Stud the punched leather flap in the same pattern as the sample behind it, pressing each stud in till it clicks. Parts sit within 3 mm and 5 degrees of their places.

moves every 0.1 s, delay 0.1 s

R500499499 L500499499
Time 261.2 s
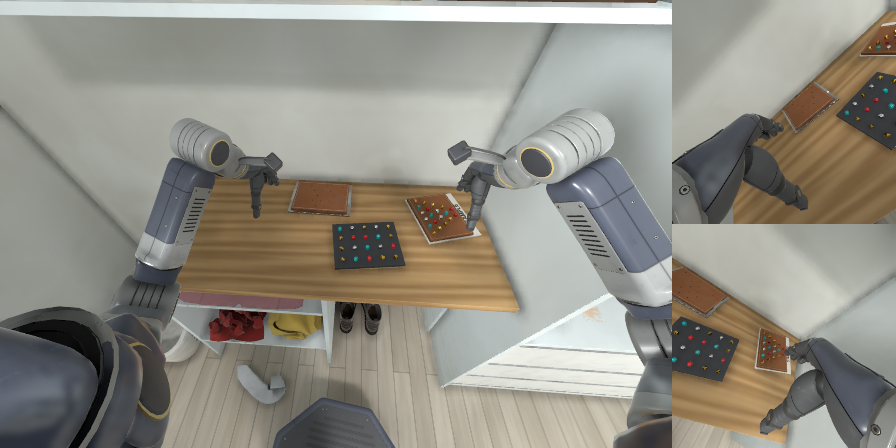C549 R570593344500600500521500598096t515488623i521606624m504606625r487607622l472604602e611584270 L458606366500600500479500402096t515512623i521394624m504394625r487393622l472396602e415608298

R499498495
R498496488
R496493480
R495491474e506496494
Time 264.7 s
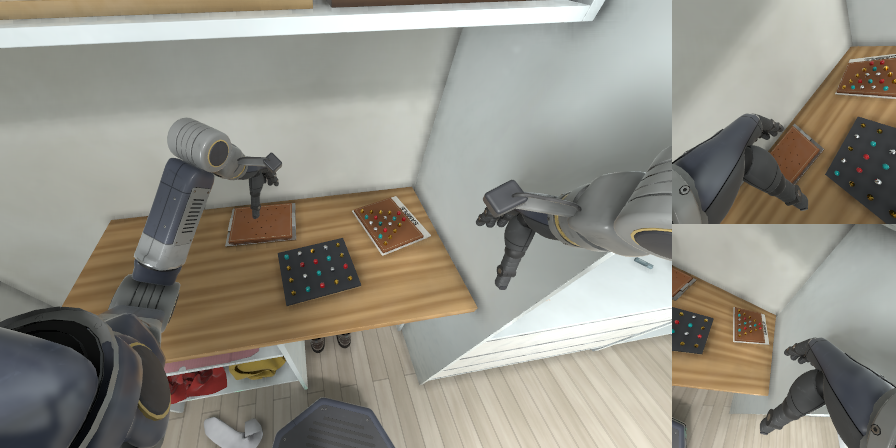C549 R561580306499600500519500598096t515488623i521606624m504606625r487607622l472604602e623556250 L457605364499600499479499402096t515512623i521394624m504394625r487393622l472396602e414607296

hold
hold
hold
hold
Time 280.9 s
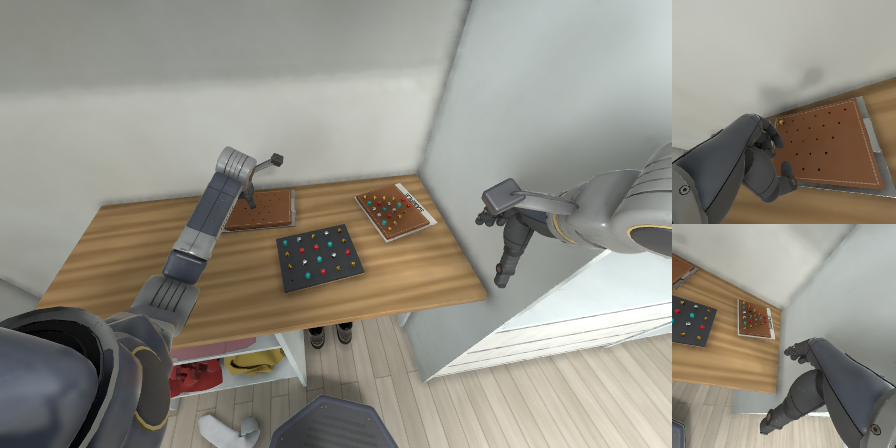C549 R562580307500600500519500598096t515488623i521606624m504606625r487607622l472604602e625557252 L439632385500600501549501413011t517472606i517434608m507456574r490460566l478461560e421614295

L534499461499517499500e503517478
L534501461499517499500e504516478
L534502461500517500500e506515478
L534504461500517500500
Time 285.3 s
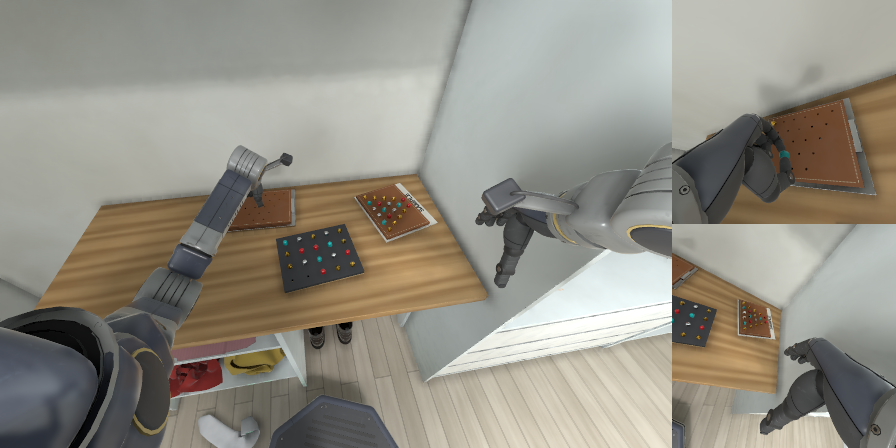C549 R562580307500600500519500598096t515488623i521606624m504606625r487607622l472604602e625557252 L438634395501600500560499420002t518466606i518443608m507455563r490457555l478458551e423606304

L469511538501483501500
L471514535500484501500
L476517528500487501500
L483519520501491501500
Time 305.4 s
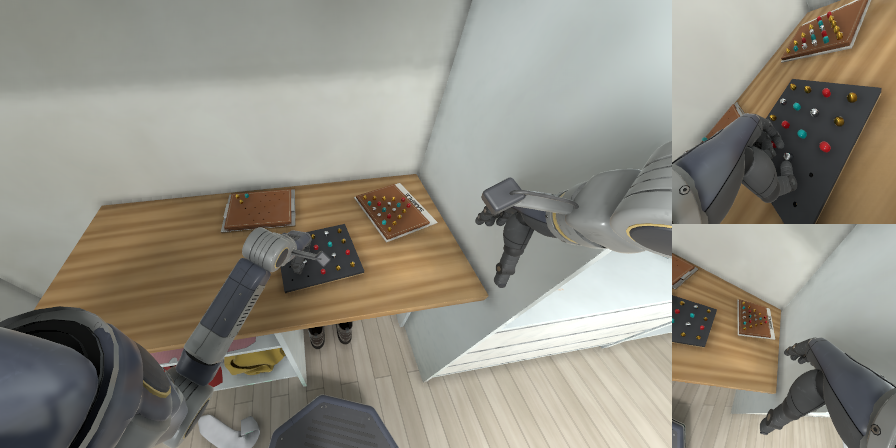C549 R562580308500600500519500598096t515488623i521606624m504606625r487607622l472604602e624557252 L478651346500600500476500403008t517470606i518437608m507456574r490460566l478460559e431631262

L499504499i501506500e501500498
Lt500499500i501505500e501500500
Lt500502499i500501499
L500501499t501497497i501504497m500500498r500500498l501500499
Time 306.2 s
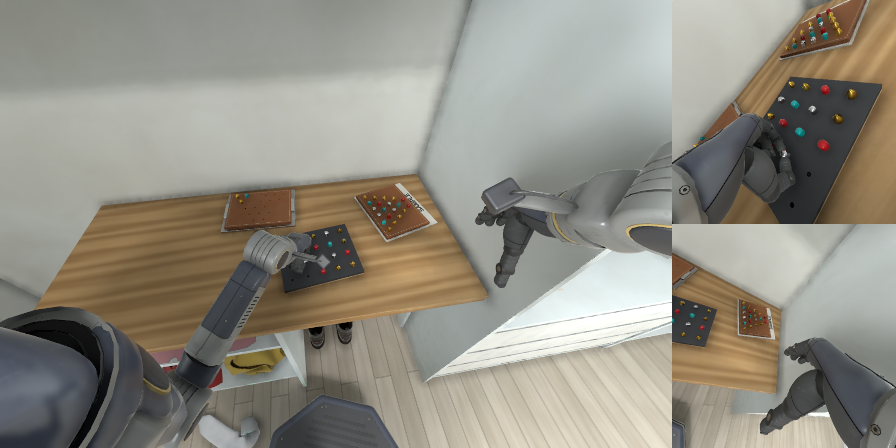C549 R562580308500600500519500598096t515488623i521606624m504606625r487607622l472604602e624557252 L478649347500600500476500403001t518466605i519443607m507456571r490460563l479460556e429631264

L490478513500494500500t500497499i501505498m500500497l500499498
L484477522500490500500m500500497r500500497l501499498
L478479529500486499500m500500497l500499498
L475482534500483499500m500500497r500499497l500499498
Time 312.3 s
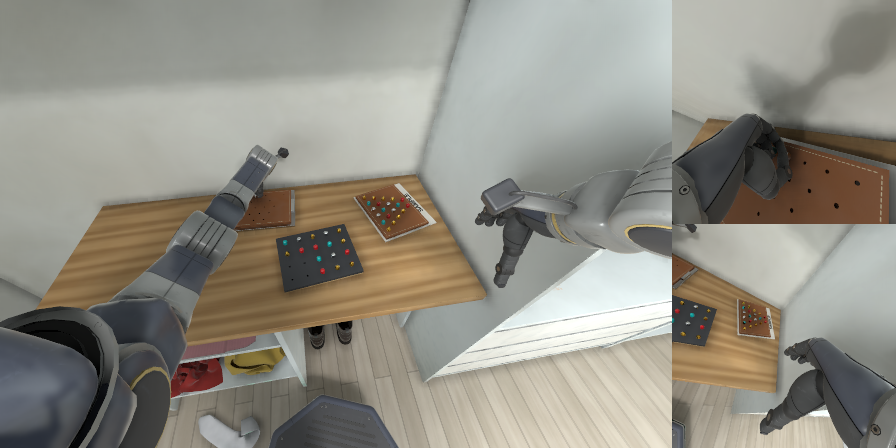C548 R562580308499600501519499598096t515488623i521606624m504606625r487607622l472604602e624557254 L431649417499600504577503437000t517458604i520448605m507457571r490460562l479461556e439592321

Lt506473479m500500497r500500497l500500498
Lm500500497l500500498
Lm500500497r500499498l500499498
L496523494t505476482i506525482m500500499l500500499
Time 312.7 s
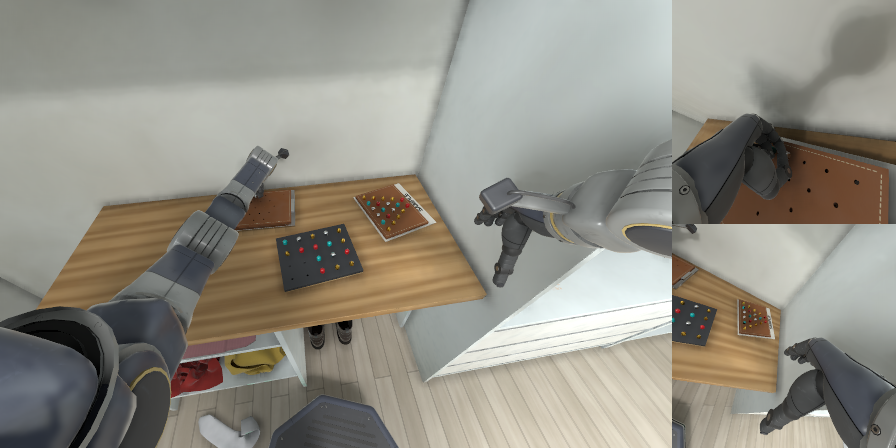C548 R561580308499600501519499598096t515488623i521606624m504606625r487607622l472604602e624557254 L431650418499600504577503437000t517458603i520447604m507456566r490460559l479461553e439592322

L496512496t502489494i502512494m500500502r500500502l500500502
L497502498t501506502i499494502m500500504r500501504l500501506
L497494498t500513504i498486503m499500506r500500507l500501505
L499486497t500513504m499500506e494496501
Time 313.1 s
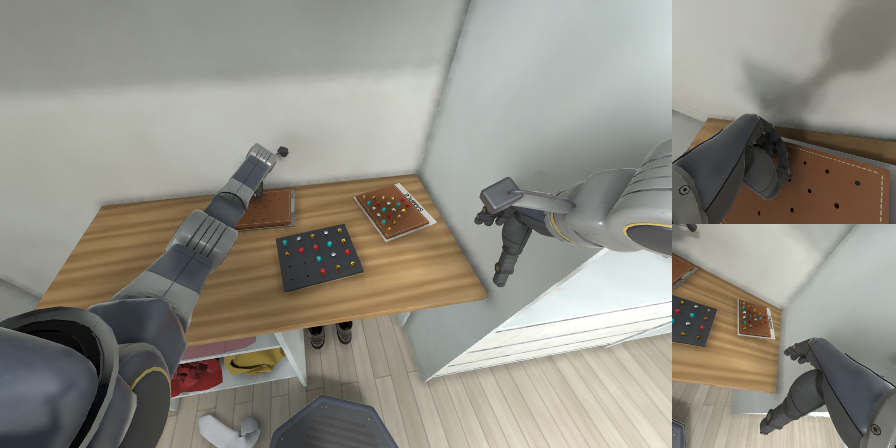C549 R562580308500600500519500598096t515488623i521606624m504606625r487607622l472604602e624557253 L432649416499600501578501437000t518459603i520448604m507457568r490460560l479461555e440591320

L502479495500501500500m500500505l501500502e490498499
L506476490500505500500t500503500m500500502r500500502e486506494
L512477482500509500500m500500501
L517479476500512500500
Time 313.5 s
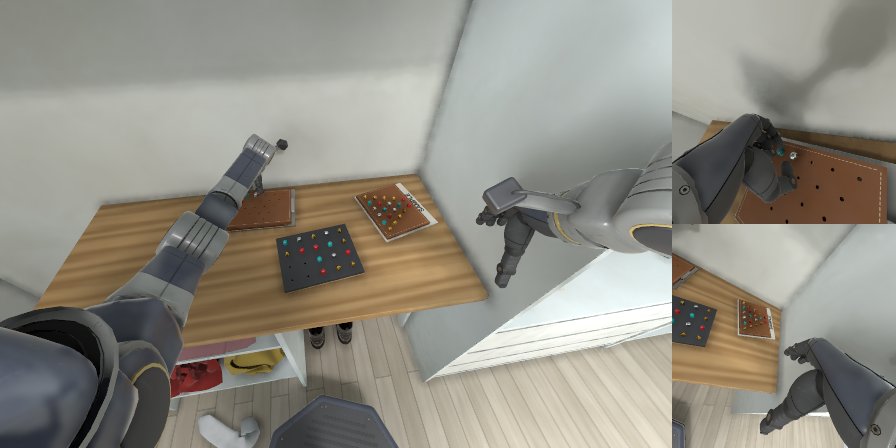C549 R562580307500600500519500598096t515488623i521606624m504606625r487607622l472604602e624556252 L434640413500600500574501433011t518472607i518434608m506457574r490460566l479461559e432595316

L521483471499516500500
L524487468499518500500
L525490467500518500500
L524493467500518499500
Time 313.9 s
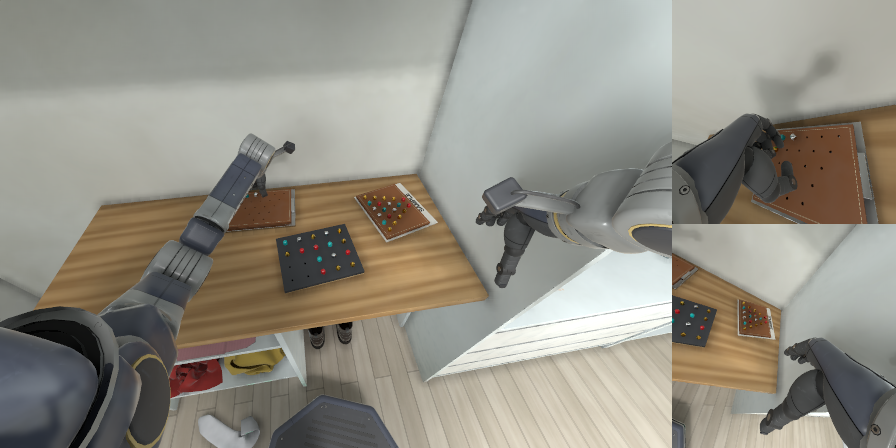C549 R562580307500600500519500598096t515488623i521606624m504606625r487607622l472604602e625556252 L442634401499600500559501419011t518472607i518434608m506457574r491460566l479461559e427603309

L524496468499518499500
L524498468499517500500e493513482
L525500468500517500500
L525502468500518500500
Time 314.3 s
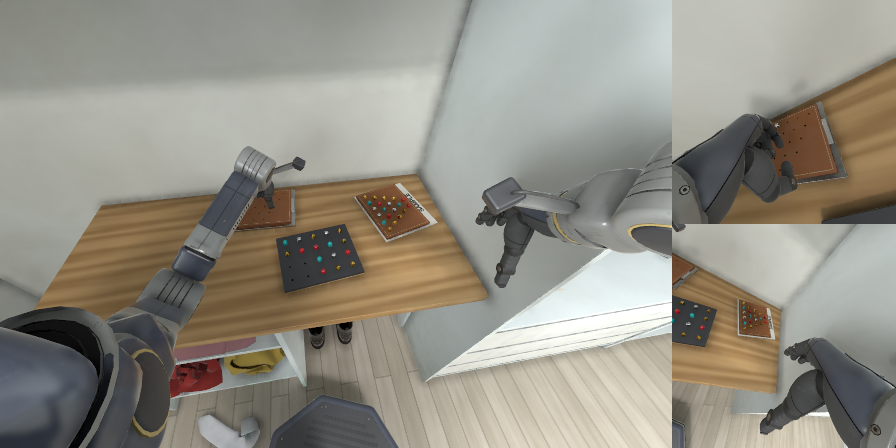C549 R562580307500600500519500598096t515488623i521606624m504606625r487607622l472604602e625557252 L454632385499600501532501405011t518472607i518434608m506457574r491460566l479461559e423613298

L524503468499518500500
L524505468499518500500
L524508468499518499500
L523511468500517499500e500513479
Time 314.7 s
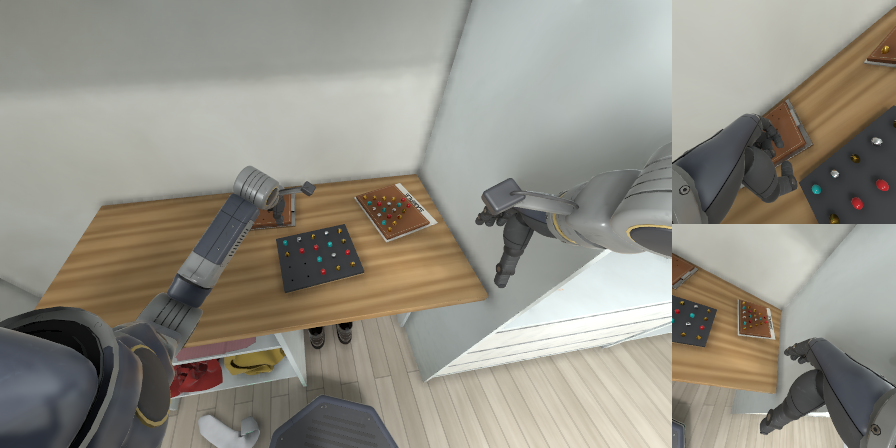C549 R562580307500600500519500598096t515488623i521606624m504606625r487607622l472604602e625557252 L465634371499600500504500400011t518472607i518434608m506457574r491460566l479461559e423620288

L522514470500516500500e501513478
L519517475500514500500e505512478
L515520480499511500500
L509519487499507500500
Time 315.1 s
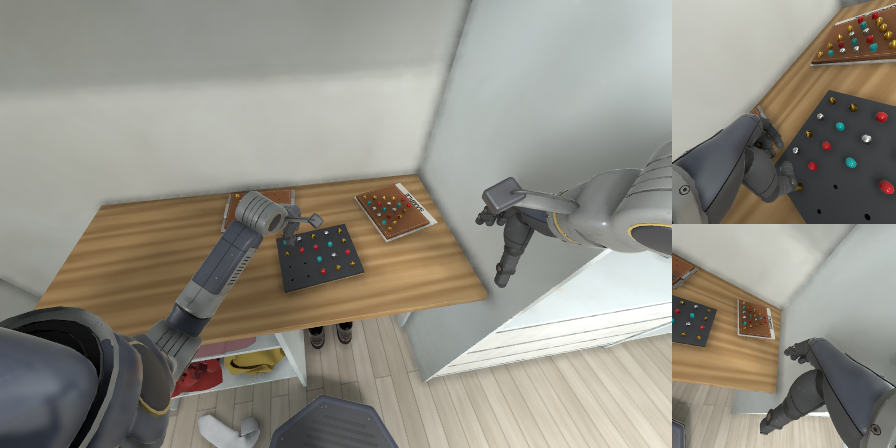C549 R562580307500600500519500598096t515488623i521606624m504606625r487607622l472604602e624557252 L473639360500600501483501401011t518472607i518434608m506457574r491460566l479461559e423624280

L504516494500503500500
L501510497
L499504498
hold
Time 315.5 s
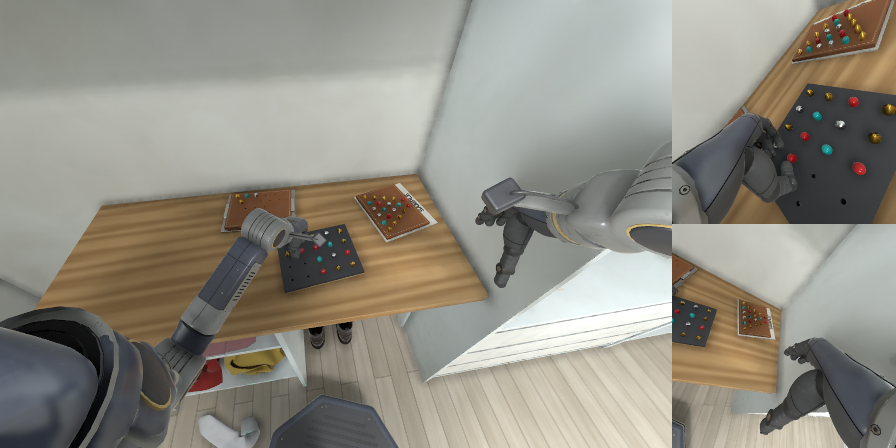C549 R562580308500600500519500598096t515488623i521606624m504606625r487607622l472604602e624557252 L475646356499600500477500403011t518472607i518434608m506457574r491460566l479461559e426627274

hold
hold
hold
L500507500
L500515500t500496500i500504500
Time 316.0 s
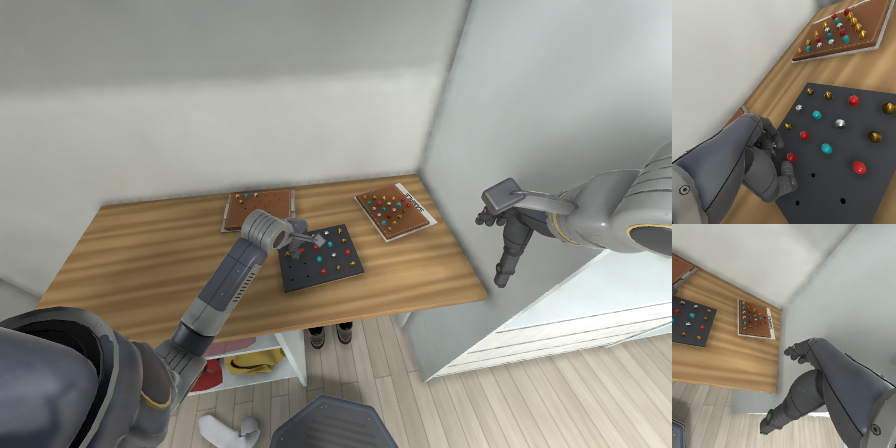C549 R562580307500600500519500598096t515488623i521606624m504606625r487607622l472604602e624557252 L475647356499600500477500403011t518472607i518434608m506457574r491460566l479461559e426627274

L500514500t500495500i500505500
L499508499i500505500
L499503499i501505500
Lt500499500i501505500
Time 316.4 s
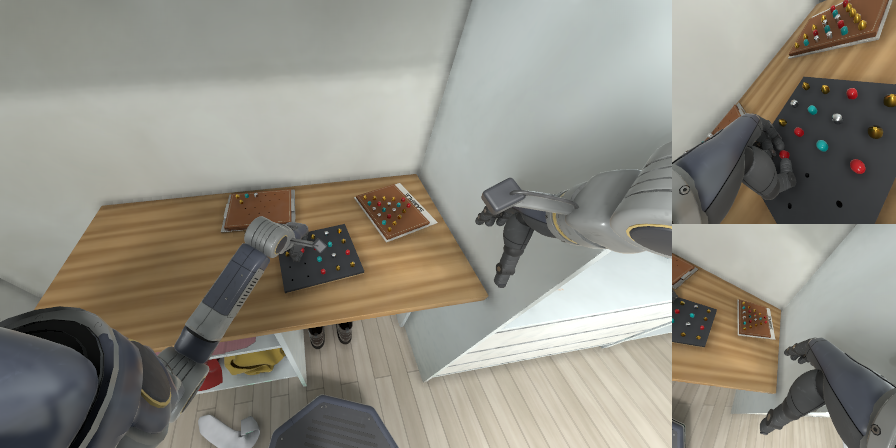C549 R562580308500600500519500598096t515488623i521606624m504606625r487607622l472604602e624557252 L476652357500600500477500403004t518467607i518439608m506457574r491460566l479461559e427629271

Lt500498500i501505500
Lt500500499i500501499
L499497499t500496497i500504497m500500498r500500497l500499499
L499492499t501492495i501508495m500500497l500500497
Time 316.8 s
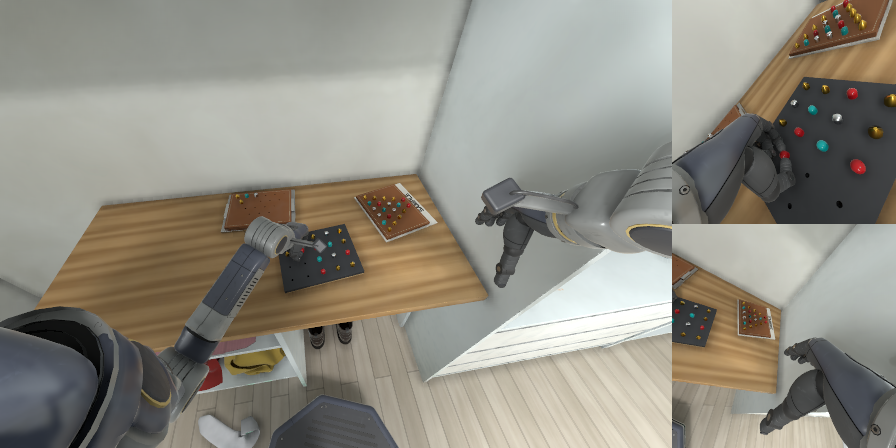C549 R562580308500600500519500598096t515488623i521606624m504606625r487607622l472604602e624557252 L476651357499600500477500403002t517467606i518442607m506457574r491460566l479461559e427628271

L498484501t501491495m500500497r500500497
L495479504t501490496i502510496m500500497r500500497l501500497
L488476511500498499500m500500497
L481475519500496499500i502510495m500500497r499500497l501499498e485484525
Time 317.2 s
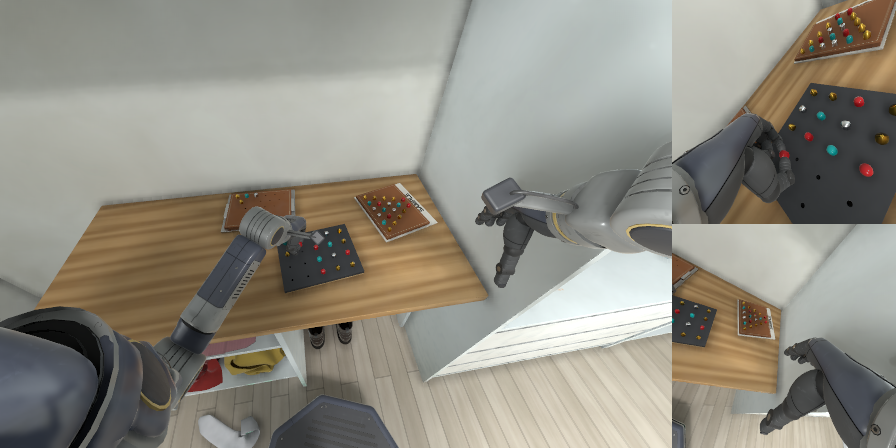C549 R562580308500600500519500598096t515488623i521606624m504606625r487607622l472604602e624557252 L473643359500600500478500402001t517466606i519443608m506457569r491460562l479461555e424626277

L473478528500494500500m500500497r499500497l500500498e483481527
L467481534500493500500
L464485536500493500500m500500497r500499497l500500498
L463489537500493500500
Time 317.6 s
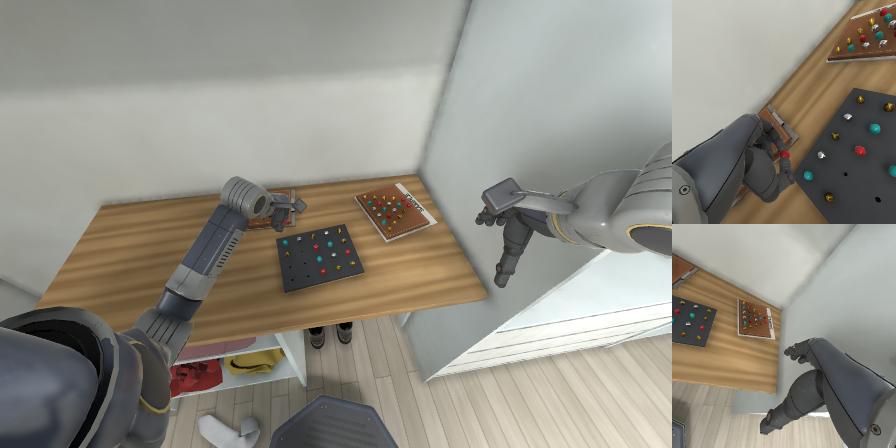C549 R562580307500600500519500598096t515488623i521606624m504606625r487607622l472604602e625557252 L462635372500600500487500401001t517466606i519443608m506457567r490460559l479461553e419619286

L464493537501493500500
L463497537501492500500t502490495m500499498r500499499l500499499
L463501538501492500500e494481519
L464505537501493500500e496480519
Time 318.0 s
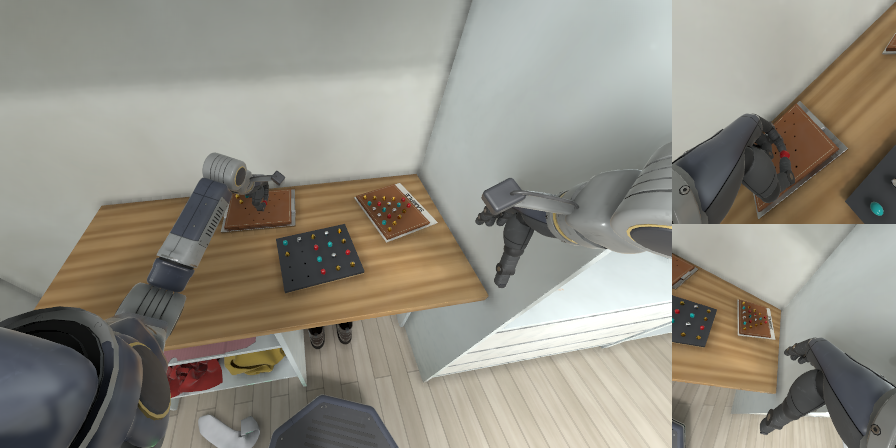C549 R562580307500600500519500598096t515488623i521606624m504606625r487607622l472604602e625557252 L446633389500600500498500400001t518466606i519443608m506456564r490459557l479460552e416611295

L465510535501493500500m500499499r500499499l500499499e500483517
L469515531501494500500
L476519524501495501500
L483521516501496501500
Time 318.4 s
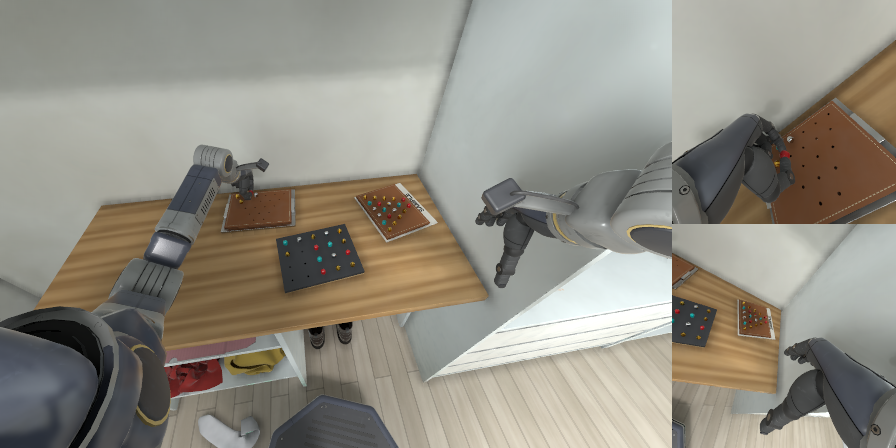C549 R562580307500600500519500598096t515488623i521606624m504606625r487607622l472604602e625557252 L431639405501600500508499400002t518466606i519443608m506455563r490458556l478459551e416603303

L491519508
L497514502
L499508499
L500502499
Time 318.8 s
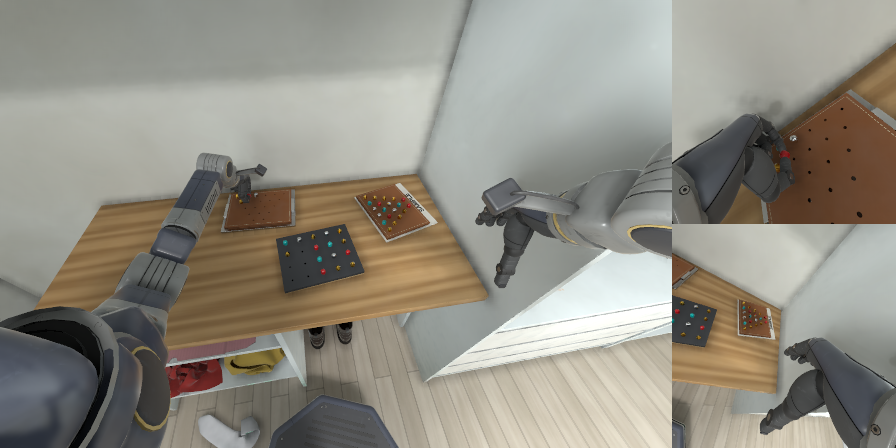C549 R562580307500600500519500598096t515488623i521606624m504606625r487607622l472604602e625557252 L428646409500600500511500401002t518466606i519443608m506455563r490458556l478459551e418602305

hold
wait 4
L501499499
hold
hold
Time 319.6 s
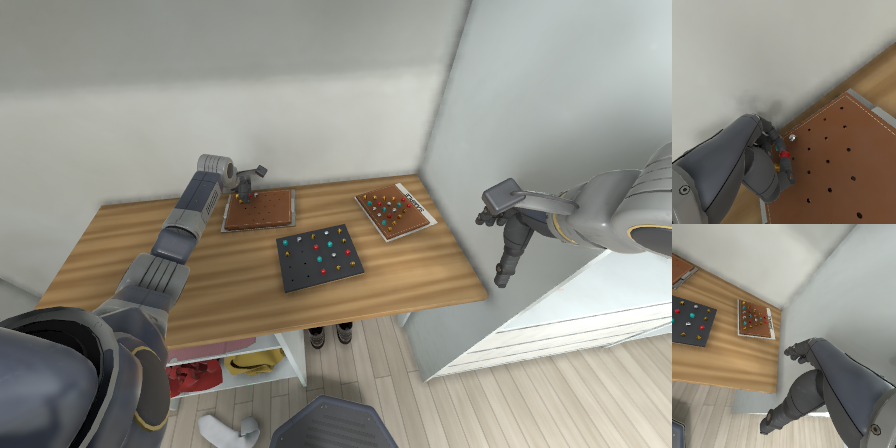C549 R562580307500600500519500598096t515488623i521606624m504606625r487607622l472604602e625557252 L428646409500600500511500401002t518466606i519443608m506455563r490458556l478459551e418602305

hold
L500503498500498500500
L500507498500497500500
L500508498
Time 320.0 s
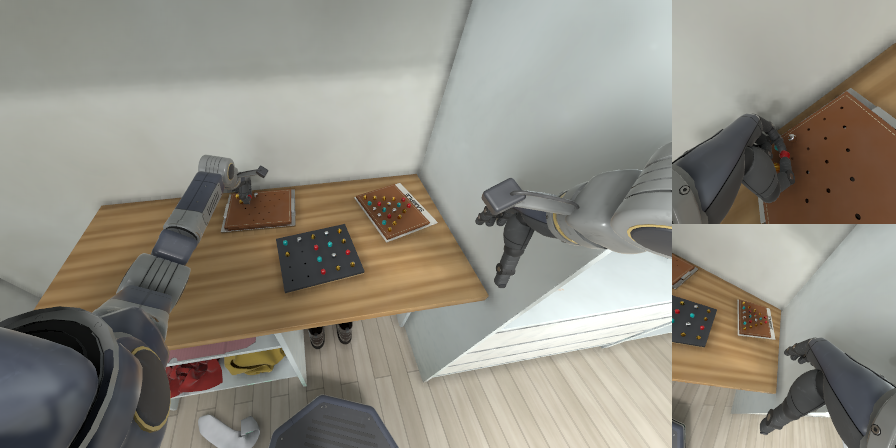C549 R562580307500600500519500598096t515488623i521606624m504606625r487607622l472604602e625557252 L428648408500600500513500401002t518466606i519443608m506455563r490458556l478459551e419603305

L500506499
L499504499
L500503499
L500502499
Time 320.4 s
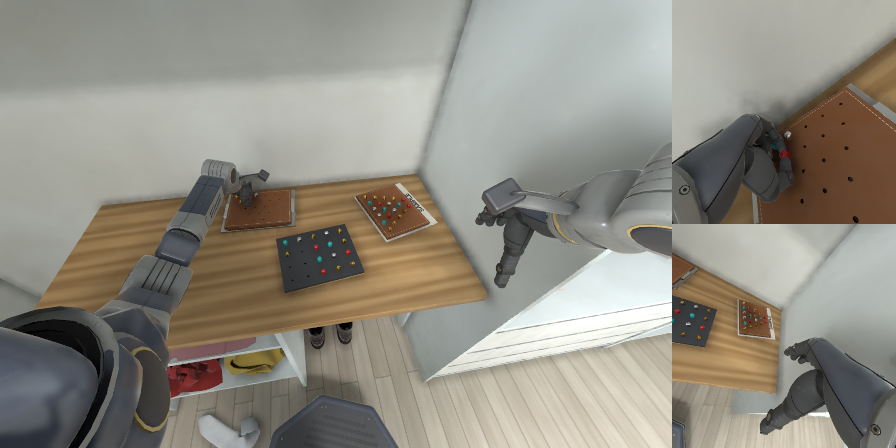C549 R562580307500600500519500598096t515488623i521606624m504606625r487607622l472604602e625557252 L428650408500600500513500401002t518466606i519443608m506455563r490458556l478459551e419604305

hold
hold
Lt501493497i501508496r500499500
Lt500497499i500503499
Lt500501500i500499500r500501500
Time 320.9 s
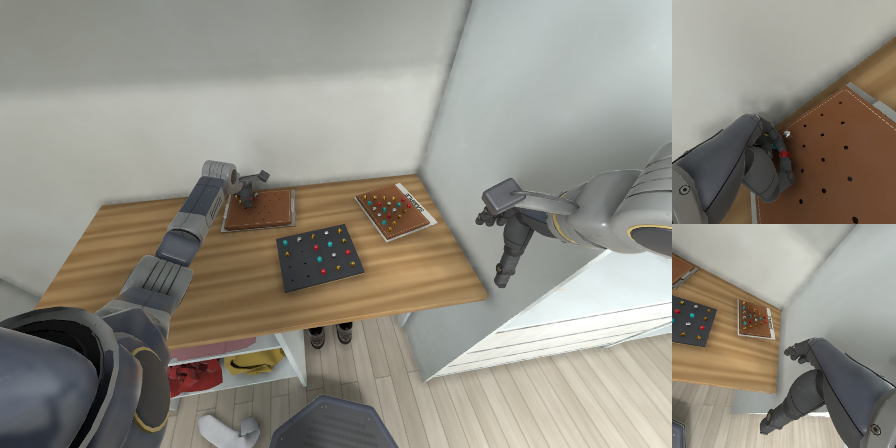C549 R562580307500600500519500598096t515488623i521606624m504606625r487607622l472604602e625557252 L428651408500600500513500401002t518466606i519443608m506455563r490457556l478459551e419604305

Lt500502500i500498500r500501500
Lt500502500i500498500
hold
L500498498t500501500
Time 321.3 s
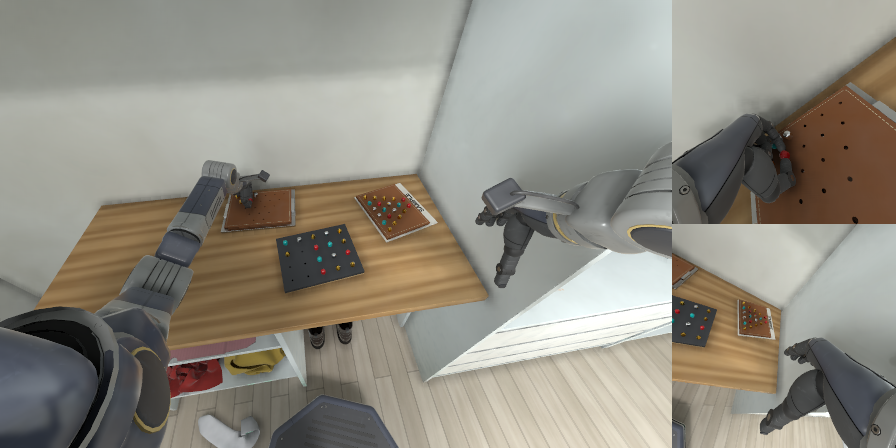C549 R562580307500600500519500598096t515488623i521606624m504606625r487607622l472604602e625557252 L428651408500600500513500401005t518468606i519441608m506455563r490458556l478459551e419604305

L500494498t500499500i500498500m500501503r500501502l500501501
L500491499t500496500i500505500m500502512r500502510l501502509
L500490499t500495500
L500492498t500496500i500506500m500500507
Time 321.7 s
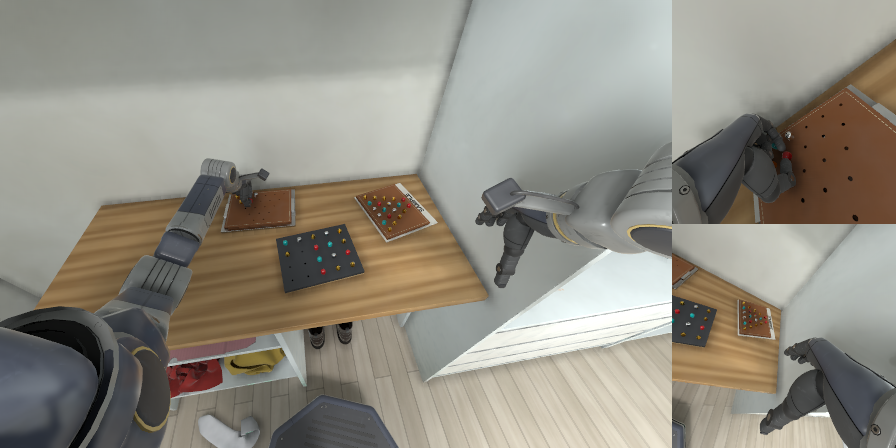C549 R562580307500600500519500598096t515488623i521606624m504606625r487607622l472604602e625557252 L428649408500600500513500401004t518467606i518440608m506457567r491460560l478460553e419604305

Lt500497500i501506499
hold
Lt500498500
L500500499t500497500i500501500
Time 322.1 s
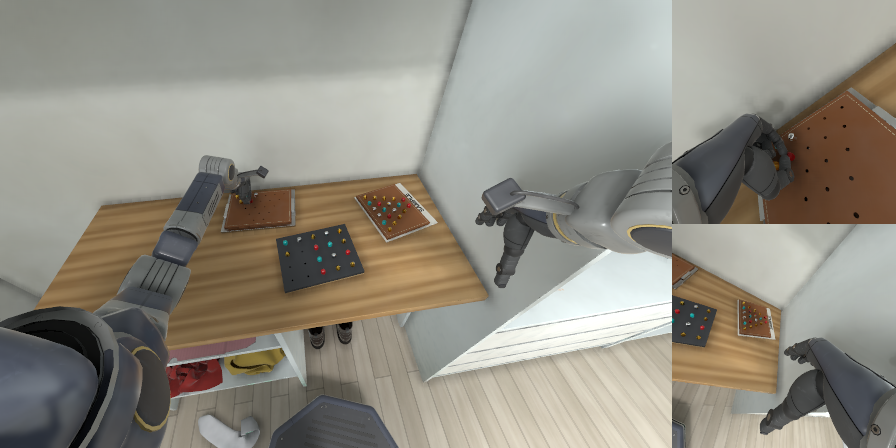C549 R562580307500600500519500598096t515488623i521606624m504606625r487607622l472604602e625557252 L428647408500600500513500401000t518463607i519449608m506457574r491460566l479461559e419603305

L500501499t500496500
L500503499t500495500
L500507498t500499499i500502499
L500510497t500498498i500503498m500500498r500499498l500500498
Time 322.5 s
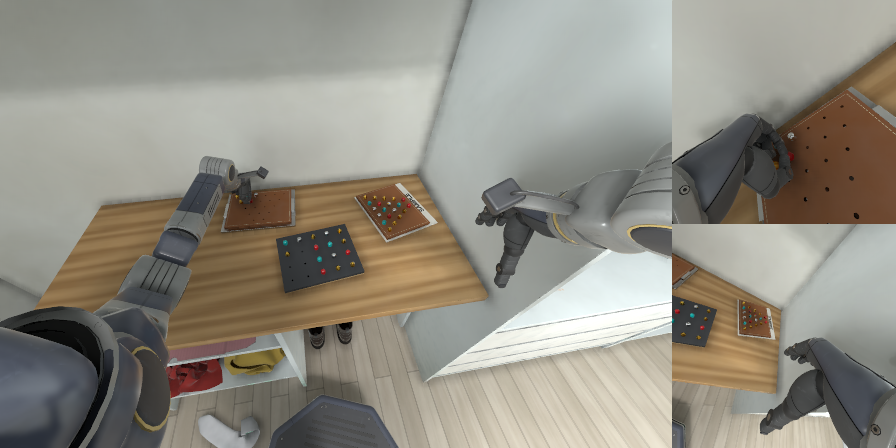C549 R562580307500600500519500598096t515488623i521606624m504606625r487607622l472604602e625557252 L428648408500600500513500401000t517460607i519448608m506457574r491460566l479461559e419604304

L499515496t502486491i503514491m500500497r500500497
L498520495t504475482i505522482m500500497l500500497
L498524494t506470475i507526475m500500497r500500497
L498528493t506471476i507526476m500500497r500500497l501499498
